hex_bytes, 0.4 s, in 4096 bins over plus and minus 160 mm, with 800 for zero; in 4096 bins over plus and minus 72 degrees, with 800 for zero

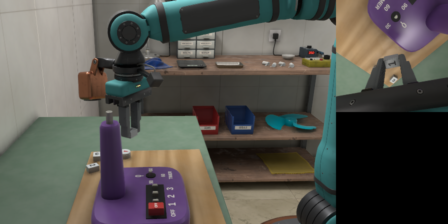R -86 291 745, 0 100 0, -51 0 -86, 28. Camera 425, 0 32 95, 100 0 0

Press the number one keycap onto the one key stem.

9D9A4E4FD7F87FC431FFF
